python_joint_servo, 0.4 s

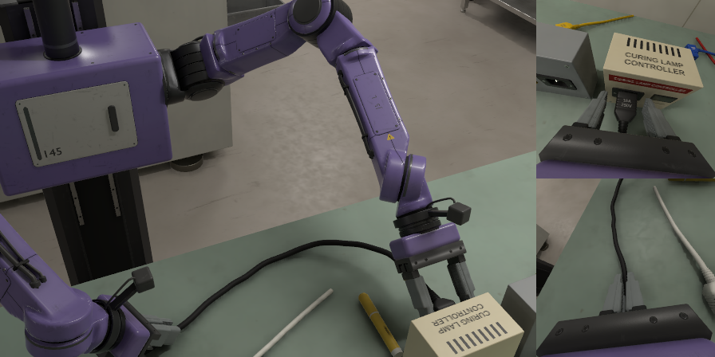R joints 120 0 30 66 41 -76 96, 548 46 23, -27 64 -72, 92 39 0, 9. L joints 140 42 11 83 -58 -15 -156, 700 441 69, 77 2 -64, 3 -100 1, 62. Torso joints 622. Camera 1137 -21 777, -73 29 -62, 37 93 0
right.servo_j([2.093, 0.006, 0.527, 1.146, 0.718, -1.330, 1.679])
right.gripper.move(0.009)
left.servo_j([2.451, 0.732, 0.184, 1.452, -1.014, -0.260, -2.719])
left.gripper.move(0.062)
torso.move(0.622)

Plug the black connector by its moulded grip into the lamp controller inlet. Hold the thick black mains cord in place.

right.servo_j([2.113, 0.017, 0.528, 1.147, 0.721, -1.353, 1.696])
right.gripper.move(0.042)
left.servo_j([2.596, 0.735, 0.098, 1.560, -1.031, -0.271, -2.685])
